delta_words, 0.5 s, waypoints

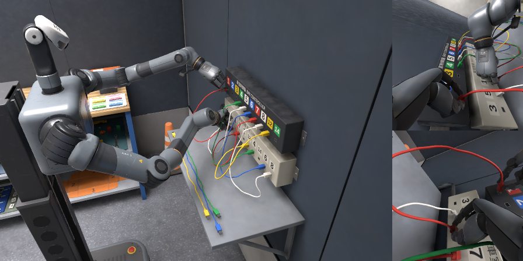R 127 745 1155, 60 79 14, 11 -26 96, 2, tips 15 33 123, 25 59 125, 6 45 63, -14 43 56. L 97 584 1254, 59 80 14, -52 24 82, 2, tips 17 -34 123, 25 -60 124, 6 -45 64, -14 -42 57. Base. Camera 870, -2 55 84, 100 4 0

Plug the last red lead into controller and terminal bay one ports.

R right 3 away 3 tipaway 0 close 2t504514496i499486494m500500500r500500500 L right 4 down 2 tipaway 0 close 2t503487496i499512495m500500500r500500500 B500500500
